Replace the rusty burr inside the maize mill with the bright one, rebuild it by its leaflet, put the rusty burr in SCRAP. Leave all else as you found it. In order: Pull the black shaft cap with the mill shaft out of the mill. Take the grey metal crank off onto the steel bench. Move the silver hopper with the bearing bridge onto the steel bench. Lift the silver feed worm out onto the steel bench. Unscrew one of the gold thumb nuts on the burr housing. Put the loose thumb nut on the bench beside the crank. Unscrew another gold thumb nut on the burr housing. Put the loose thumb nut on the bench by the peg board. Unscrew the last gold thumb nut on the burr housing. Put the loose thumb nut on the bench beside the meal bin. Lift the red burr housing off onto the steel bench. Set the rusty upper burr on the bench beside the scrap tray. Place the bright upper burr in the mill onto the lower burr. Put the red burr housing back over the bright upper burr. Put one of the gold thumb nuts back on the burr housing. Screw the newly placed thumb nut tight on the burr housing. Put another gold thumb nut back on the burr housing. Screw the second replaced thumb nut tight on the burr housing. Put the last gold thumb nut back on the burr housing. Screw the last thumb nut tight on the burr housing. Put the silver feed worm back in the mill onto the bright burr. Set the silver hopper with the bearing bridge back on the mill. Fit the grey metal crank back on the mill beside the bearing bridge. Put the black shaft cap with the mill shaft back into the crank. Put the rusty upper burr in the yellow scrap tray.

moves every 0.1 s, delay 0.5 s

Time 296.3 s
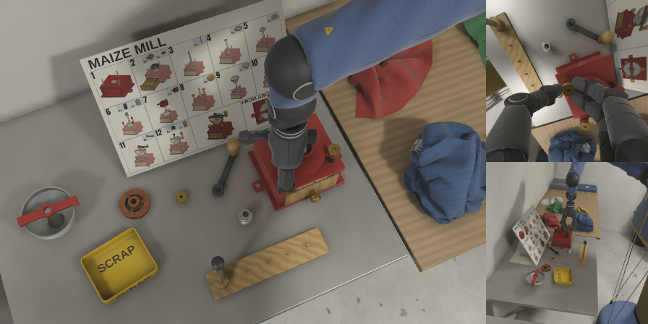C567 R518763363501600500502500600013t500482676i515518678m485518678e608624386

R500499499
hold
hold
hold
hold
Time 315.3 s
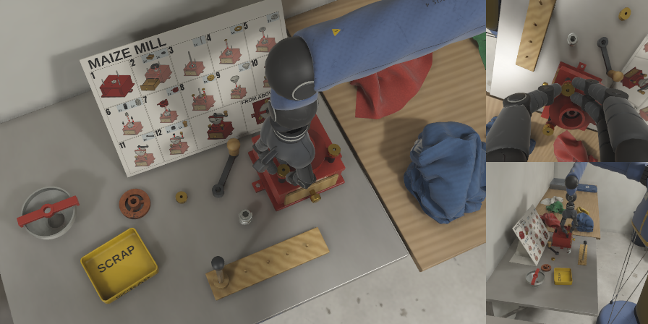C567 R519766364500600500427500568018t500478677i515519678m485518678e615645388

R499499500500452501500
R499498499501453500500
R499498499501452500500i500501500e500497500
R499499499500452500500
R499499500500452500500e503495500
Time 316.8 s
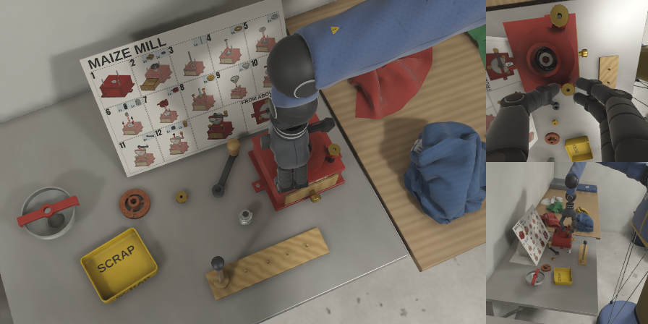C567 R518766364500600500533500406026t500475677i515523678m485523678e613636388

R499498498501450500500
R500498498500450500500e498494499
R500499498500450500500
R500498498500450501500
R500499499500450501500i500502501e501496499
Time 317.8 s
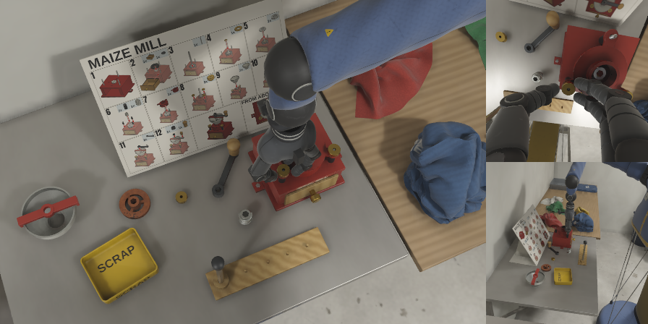C567 R518765363500600499577500564025t500475677i515522677m485523678e609629387

R501501500500477500500
R499500499500492500500t500505500i500495500m500497501
Rt500501499i500500499m500501500
R500499499500500500500t500506498i500497499m500497499
Rt500510496i500494497m500494497
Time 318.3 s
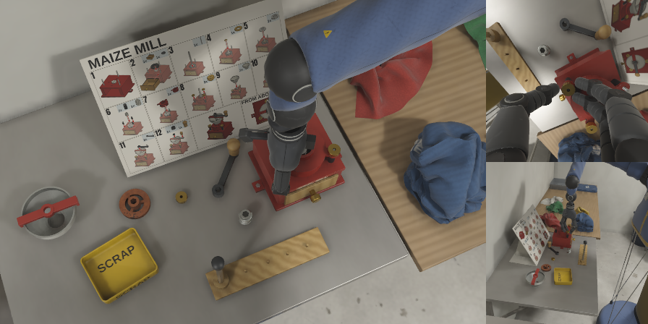C567 R518766363500600500506500600025t500475677i515524678m485521677e608626387

Rt500508497i500496498m500496498
R499499499500511500500t500509496i500495498m500495498
R499499499500531500500t500510496m500495498
R499499499500545500500t500512495i500494498m500493497
R499498500500550500500t500511496m500493498e506509501
R499498500500551499500t500512496i500493498m500492498
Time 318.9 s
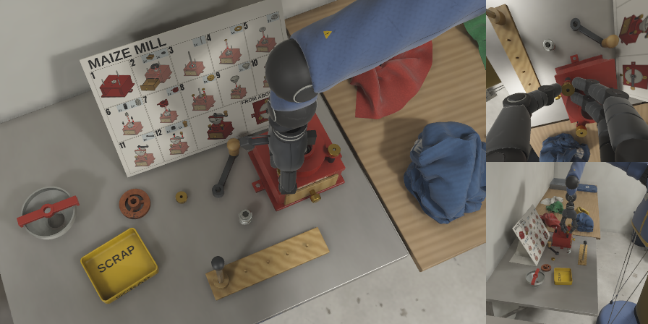C567 R518766363501600500493500600016t500479676i515518677m485517677e607625386

R498498500500551499500m500493498e503507501
R499499500501550500500
R499499500501550500500
R500498500500550500500e505508500
R500499500500551500500
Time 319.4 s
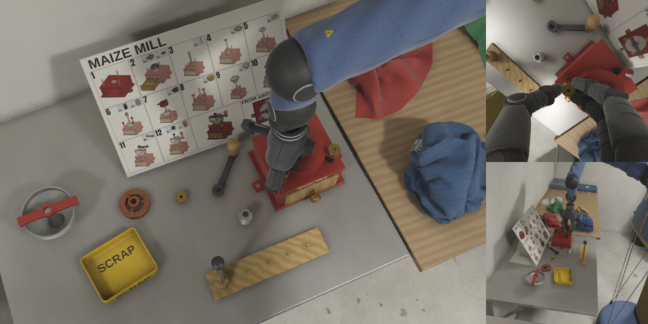C567 R518766363500600499547501588014t500480676i515517676m485517677e609628387

R500499500500551499500
R500499500500551499500e505509501
R500498499500550500500
R500498499500550500500e507506500
R501499499500550500500
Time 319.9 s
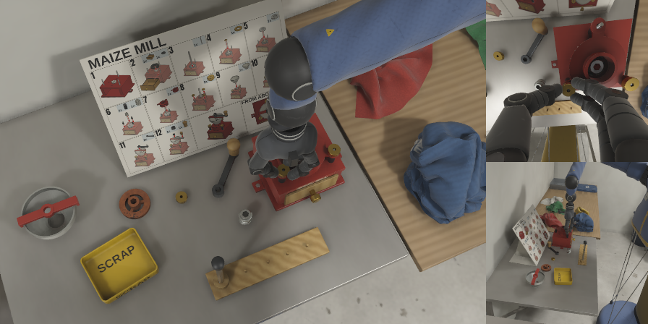C567 R518766364500600499600500507014t500481676i515517677m485517677e611632388

R501499499500551499500e503506500
R501499498500551499500
R500498498500550500500
R500498498500549500500e506507500
R500499498500549500500
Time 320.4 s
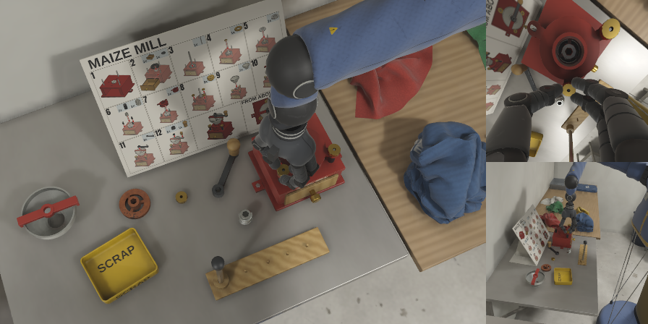C567 R518766364499600499573500432014t500481676i515517677m485517677e613635388

R500499498500548499500e504505501
R500498498500548499500
R499498497500548500500e504507500
R499499497500548500500
R499498497500548500500e503506500
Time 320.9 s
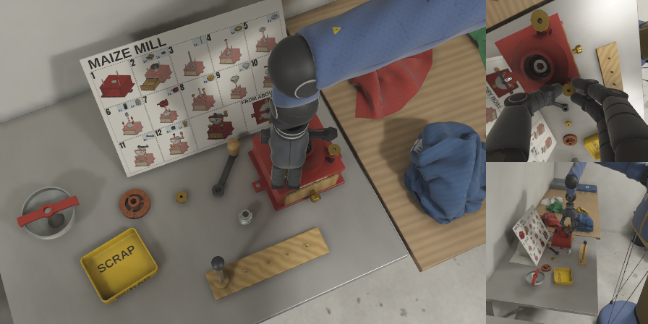C567 R518766365499600500490500401014t500481676i515517677m485517677e615639388

R499498498500548500500
R499498498500548500500e504504500
R498498498500548500500
R498499498500548500500
R498499498500548500500e504507500
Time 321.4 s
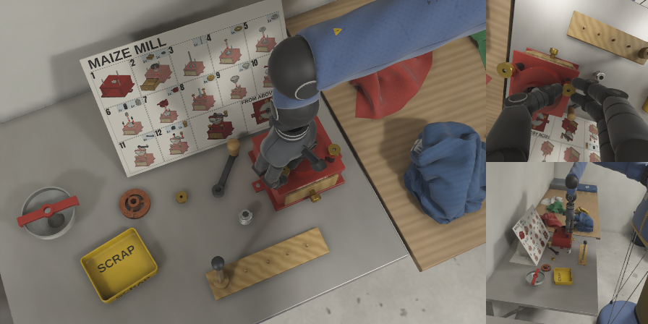C567 R519766364500600500417500444014t500481676i515517677m485517677e615641388

R498498498500548500500
R498498498500544500500t500508497i500495499m500494498
R498498499500529500500t500502499i500499499m500498499e503502500
R499498499500509500500t500499500i500501500m500501500
R499498499500483500500t500498500i500503500m500503500
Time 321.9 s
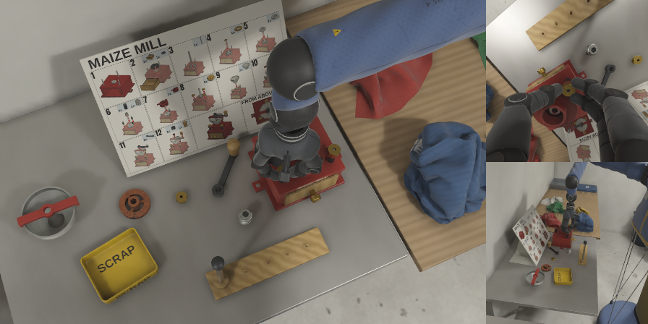C567 R519766364500600501404500528014t500481676i515517677m485517677e616644388

R500498499500462500500t500497500i500504500m500504500
R500497500500453500500e503496499
R500497500500451500500
R500497499500452500500i500502501m500502501e501495499
R500498499501452500500i500502501
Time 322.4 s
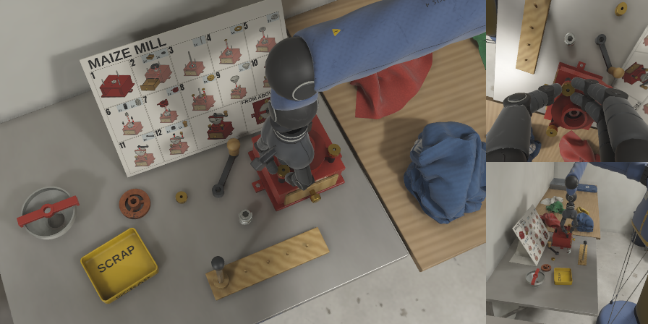C567 R519766364500600500436500577016t500479676i515517677m485517677e615645389

R500499499501452501500t500499500m500502501e503496499
R499499499500452500500
R499498500500452500500i500501500m500501500
R499499500500452500500e502496499
R500499499500452500500
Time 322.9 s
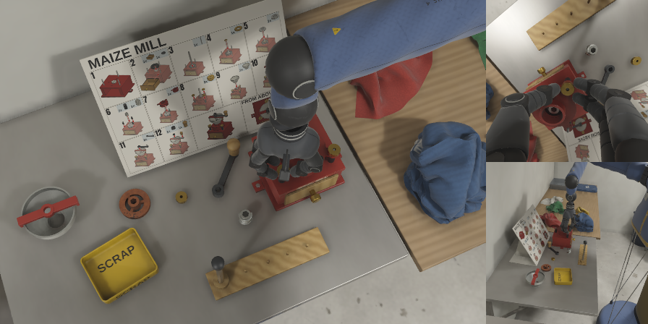C567 R519765364500600500400500509023t500476677i515521677m485521677e615643388

R499498499500452500500
R498498500500452501500e501495499
R499499500500452501500
R499499498501451500500
R499499498501450500500e500496500
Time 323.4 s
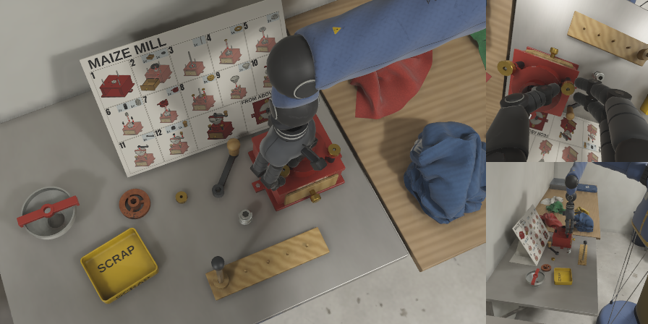C567 R519766364500600500429500429024t500476676i515523678m485523678e615640388

R499498498500449500500
R499498498500450500500e499493499
R499499498500450501500
R499498498500450501500
R499498498500450500500e498494500
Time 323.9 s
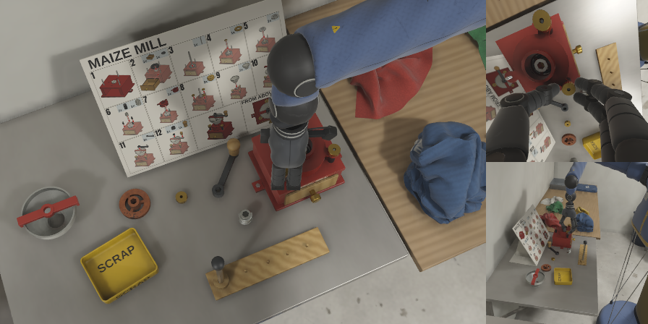C567 R518766365500600500509500400025t500475676i515523678m485523678e614638388

R499499498501449500500
R499499498501450500500e499494500
R500499497500450500500
R500498498500450500500e499493499
R501499498500450500500
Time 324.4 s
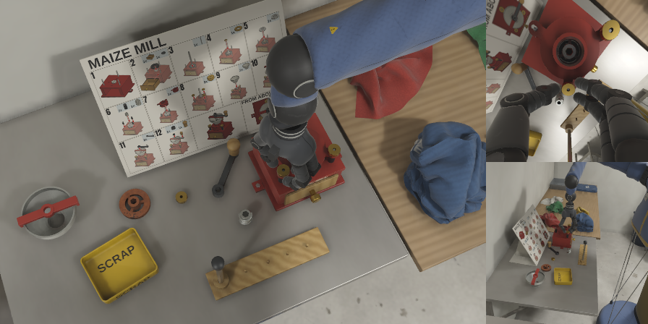C567 R518765364499600499585500447025t500475676i515523678m485523678e613635388

R500499499500450501500i500502501
R500499499500450501500i500503501e499494498
R500499499500449500500
R500499498500449500500
R500499498500451500500t500501500i500499500m500499500e501496500
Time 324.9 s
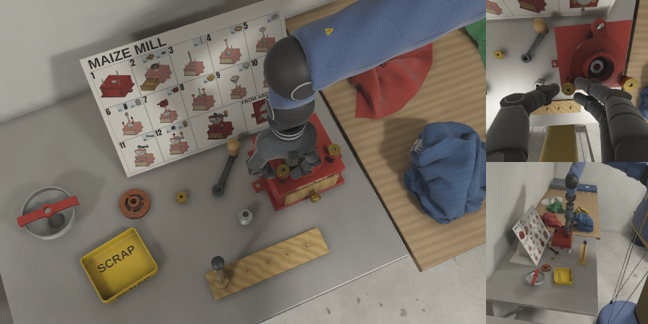C567 R518765363500600499594500535024t500475676i515521677m485523678e610630387

R501500499500463500500t500505500i500495500m500497501
R501501499500481500500m500497501
R500501499500494500500t500505500i500495500m500497500
Rt500502499i500499499
Rt500507497i500496498m500496498
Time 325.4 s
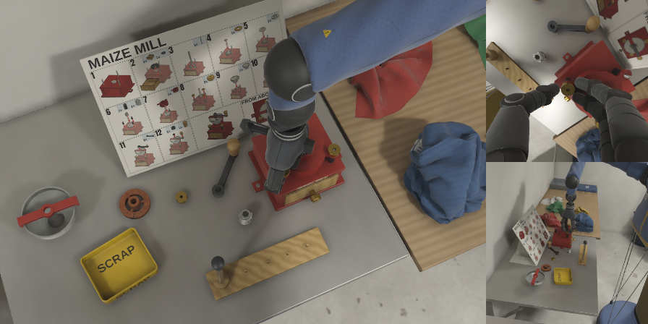C567 R518766363501600500520500598024t500475676i515524678m485521677e607626387

Rt500512495i500493497m500492497
Rt500511496
R499498499500515500500t500509497i500495499m500493498
R499498499500535500500t500510496i500495498m500492497e505504500
R499498499500547500500t500512496i500493498m500491497
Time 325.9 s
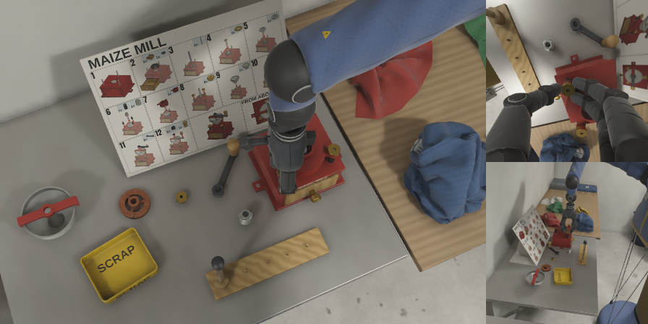C567 R518766363501600500493500600016t500480676i515518677m485517678e607626387

R499499499500550500500
R499499500500551500500e507509501
R499498500500550500500t500512495
R499498499500550500500
R499499499500551499500e504507501
R499499500500551499500
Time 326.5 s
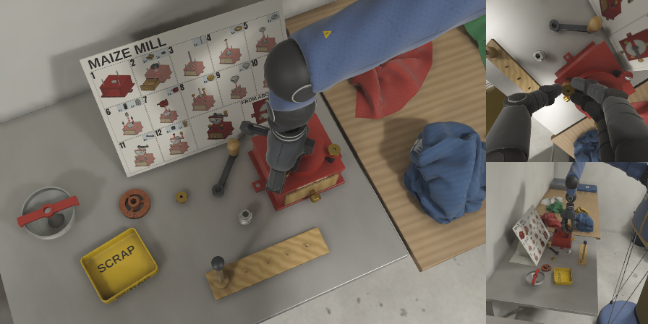C567 R518766363500600499551500586014t500481676i515516677m485517677e609629387

R499498499500550500500
R500498499500550500500e508509500
R500498499500550500500
R500498499500550499500
R500498499500550499500e506507501
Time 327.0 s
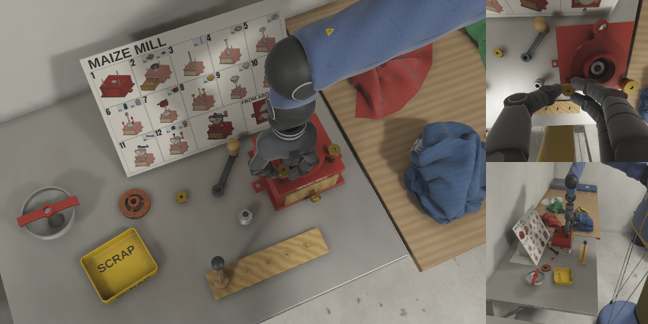C567 R518766364500600499598500520013t500481676i515516677m485517678e610631387

R500499499500549500500
R500498499501548500500e505506500
R500498499500549499500
R500498498500549499500e503506500
R500498498500549500500
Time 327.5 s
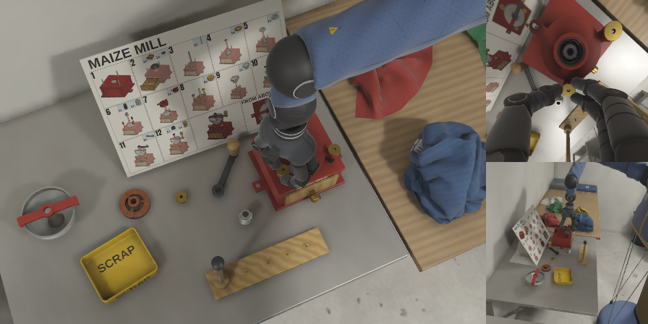C567 R518766364500600499575500434013t500481676i515516677m485517678e613635388

R500498498500548500500e507506500
R500498498500548500500
R499498498500549500500t500511496m500489496e503506500
R499498498500548500500
R499498498500549500500
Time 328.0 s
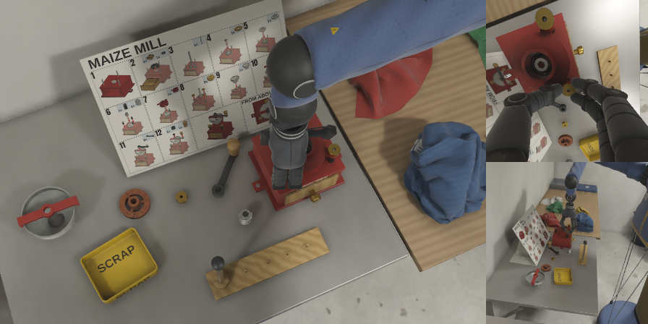C567 R518766365500600500496500400013t500481676i515517677m485517678e614638388

R499499498500549499500e503506501
R500499497500549499500t500512495m500492497
R499498497500548500500e501504499
R499498498500540500500
R499498500500527500500
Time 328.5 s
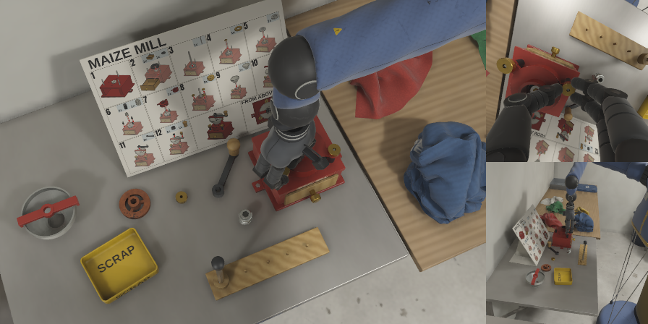C567 R519766364499600500421500439013t500481676i515516677m485516677e615641388

R499499500500519500500i500497499m500488496
R500499499500492500500
hold
hold
hold
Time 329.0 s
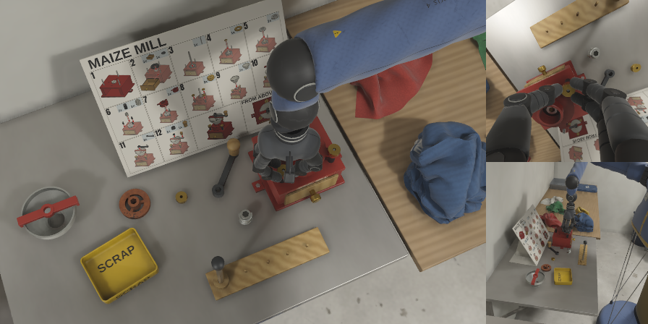C567 R519766363500600500401500513013t500481676i515514676m485518678e615643388

hold
Rt500506498i500498499m500494498
Rt500499500i500499500m500499500
Rt500498500i500502500m500501500
Rt500497500i500503500m500503500
Rt500497500i500504500m500504500
Rt500494500i500508500m500507500
Rt500496500i500509501
Rt500497500i500506501
Rm500501500
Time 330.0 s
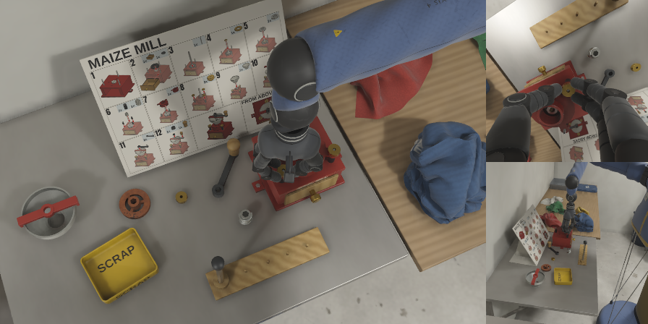C567 R519766363500600500400500510016t500479676i515516677m485519678e616644388

hold
hold
hold
R499486499e502490498
R498475499500499500500e500475496
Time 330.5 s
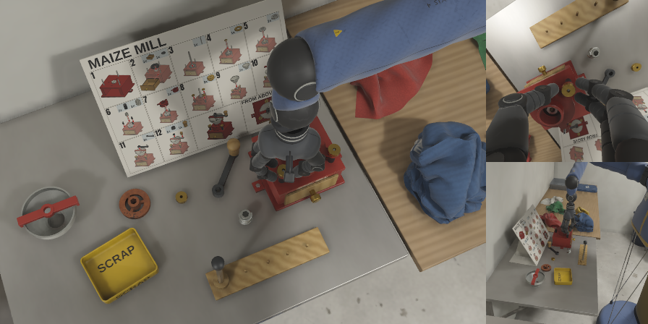C567 R519766364500600500400500510030t500473676i515525678m485526678e616644388

R493471498501494500500e493466496
R485476497500485500500e486473498
R471485497500471500500e474485502
R460496497500458500500e460493504
R454506497500451500500e453499505
R452512496500450500500e450502504
R454520496500451500500e449507503
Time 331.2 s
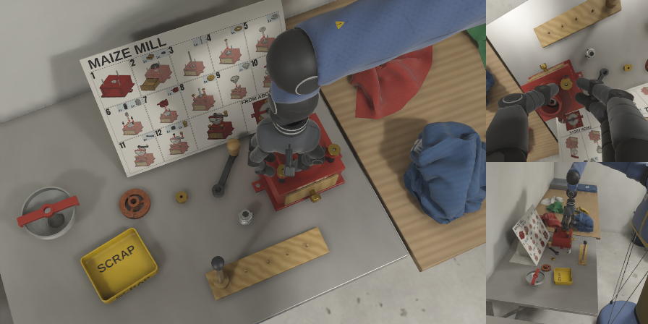C567 R516756363500600501400500500030t500473676i515526678m485526678e612632387

R455525496501452501500e450510501
R457528496501454501500e453513500
R459529496501456501500e458521500
R459529497500456501500e460522499
R458529496500456501500
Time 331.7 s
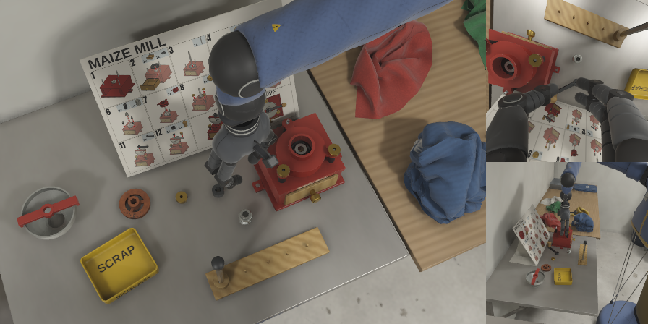C567 R496759362501600500427500432030t500473676i515526678m485526678e592630389

R463524497501462502500
R472519497501470502500
R486510498501483501500
hold
R500499499
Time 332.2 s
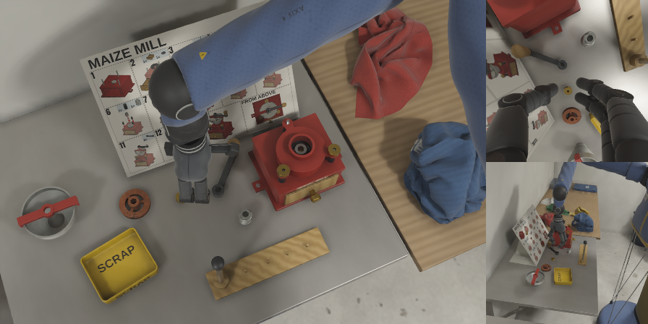C567 R473775361501600499502499400030t500473676i515526678m485526678e566637388

R500498499500500501500
hold
hold
hold
hold
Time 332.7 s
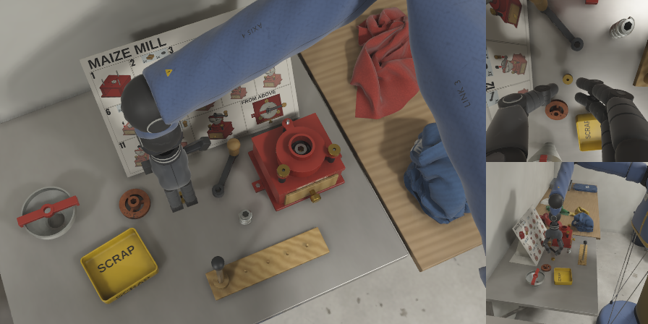C567 R463782361500600500537500407030t500473676i515526678m485526678e553641386

R501509499
R501519499
R501523499e494516500
R500521500
R500519499
R500517498
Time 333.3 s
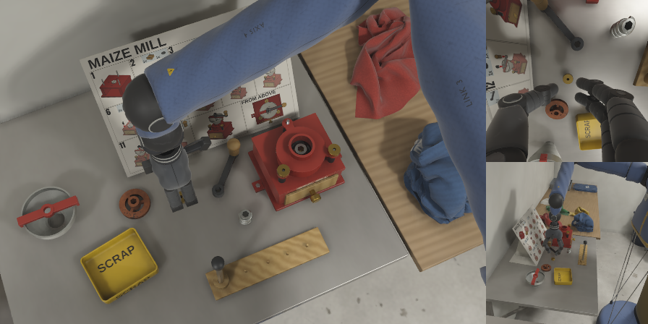C567 R463782361499600500537500407030t500473676i515526678m485526678e553641386

R500509499
hold
R500499499
Rt500503500i500496500m500496500
Rt500504500i500495500m500495500
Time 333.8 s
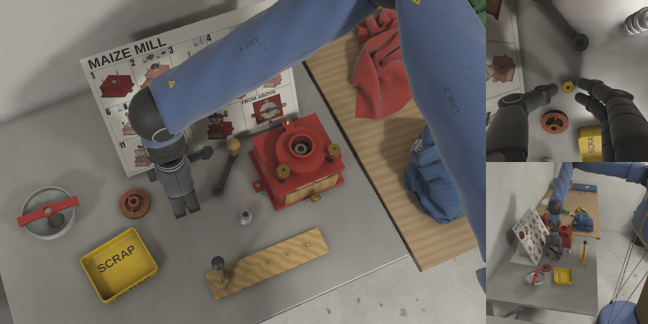C567 R464794361500600500537500407030t500473676i515526678m485526678e551649386

Rm500495500
Rt500504500i500495500m500495500
Rt500504500i500495500m500495500
Rt500504500
Rt500501500i500499500m500499500
Rt500505498i500496498m500496498
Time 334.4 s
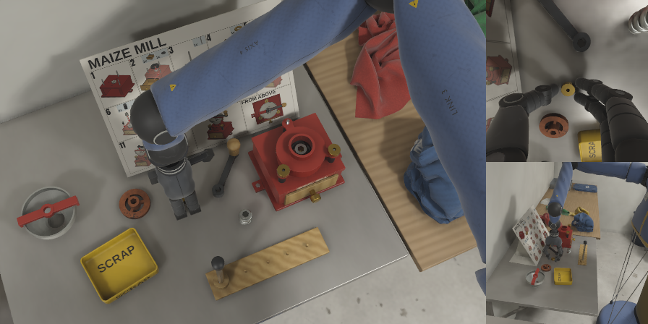C567 R464796361499600500537500407026t500475676i515523678m485523678e551651387

Rt500509496i500493497m500492497
Rt500512495i500490496m500490496
Ri500491497m500492497
Rt500511496i500490497m500491497
hold
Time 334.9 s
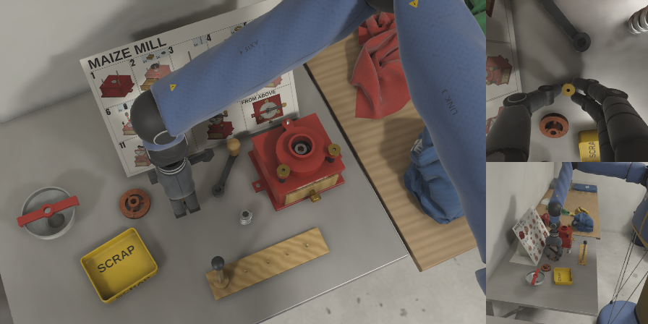C567 R464796361499600500537500407017t500479677i515518678m485518678e551651387

hold
R500487498t500511496m500492497
R501475499500499500500
R504467501500495500500e508478500
R510466504500488500500e513471500
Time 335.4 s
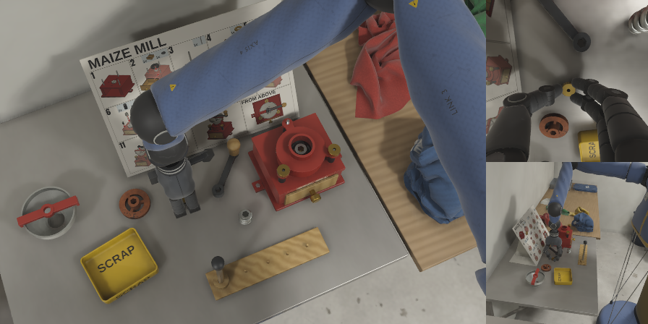C567 R464796361499600500537500407014t500481675i515517678m485516677e551651387

R520466511500474500500
R530467516500461500500
R536467518500456499500
R536468518500455499500e534464498
R536469518500455499500e534464496
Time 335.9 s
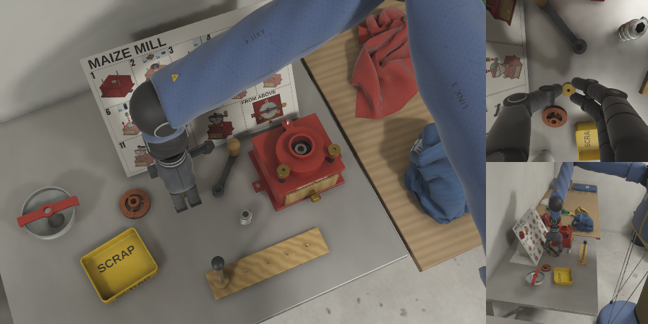C567 R465786361499600500542500409013t500481675i515517678m485516677e553645387

R535469518500455500500e536467495
R535469518500456500500e535470493
R532471517500459499500
R528477515500464499500e533490497
R522485511500471499500e535511504
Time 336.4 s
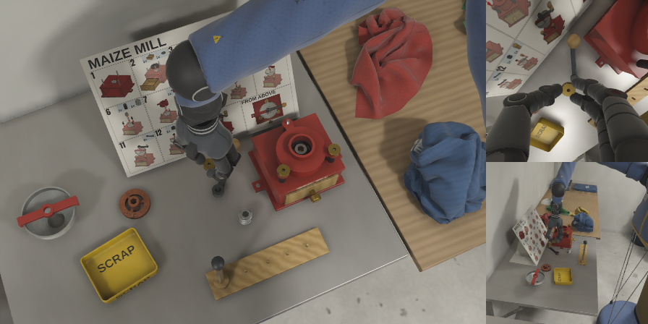C567 R482769370499600500591501460013t500481675i515517678m485516677e569626387

R523493511500470499500e536521506
R527497514500466499500
R530498516500462500500
R532497516500459500500
R533498516500459499500
